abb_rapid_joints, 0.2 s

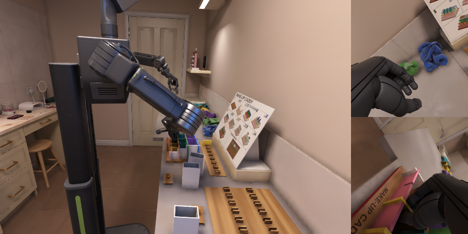R joints 56 14 -107 99 16 -38 29, 365 124 51, 29 5 -96, 12 99 9, 3, tips 11 32 105, 16 48 106, 3 47 105, -9 36 47, -18 35 43. L joints 54 104 -57 133 71 -52 40, 401 379 325, 0 0 -100, -100 0 0, 13, tips 13 -26 105, 20 -52 105, 5 -52 105, -9 -34 55, -18 -32 50. Torso joints 935. Base. Camera 146 -783 497, 23 93 -30, 97 -22 4
T_ROB_R: MoveAbsJ [56.0,14.2,-107.3,98.7,16.1,-38.4,29.2], vmax, fine, tool0;
T_ROB_R: g_MoveTo 3.0;
T_ROB_R: Set_thumb [11.0,31.8,104.9];
T_ROB_R: Set_index [15.7,47.7,105.9];
T_ROB_R: Set_middle [3.4,47.1,105.1];
T_ROB_R: Set_ring [-8.9,36.0,47.2];
T_ROB_R: Set_little [-18.5,35.5,42.7];
T_ROB_L: MoveAbsJ [53.7,104.0,-57.0,132.7,71.4,-51.9,40.1], vmax, fine, tool0;
T_ROB_L: g_MoveTo 13.4;
T_ROB_L: Set_thumb [12.5,-26.1,104.8];
T_ROB_L: Set_index [20.0,-52.2,105.4];
T_ROB_L: Set_middle [5.2,-51.9,105.4];
T_ROB_L: Set_ring [-8.6,-34.0,55.4];
T_ROB_L: Set_little [-17.7,-32.5,49.8];
Set_torso [934.5];
Set_base [0.0,0.0,0.0];

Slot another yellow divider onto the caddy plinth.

T_ROB_R: MoveAbsJ [56.1,14.1,-107.3,98.7,16.3,-38.4,29.1], vmax, fine, tool0;
T_ROB_R: g_MoveTo 9.6;
T_ROB_R: Set_thumb [11.0,27.6,104.9];
T_ROB_R: Set_index [14.7,52.0,105.8];
T_ROB_R: Set_middle [3.4,51.4,105.0];
T_ROB_R: Set_ring [-8.9,36.0,48.2];
T_ROB_R: Set_little [-18.5,35.5,43.7];
T_ROB_L: MoveAbsJ [53.8,104.0,-57.0,132.8,71.4,-51.9,40.1], vmax, fine, tool0;
T_ROB_L: g_MoveTo 13.6;
T_ROB_L: Set_thumb [12.1,-26.1,104.5];
T_ROB_L: Set_index [20.0,-52.2,105.6];
T_ROB_L: Set_middle [4.3,-52.7,105.6];
T_ROB_L: Set_ring [-8.7,-33.8,55.6];
T_ROB_L: Set_little [-17.4,-32.4,49.7];
Set_base [-0.1,0.0,0.0];
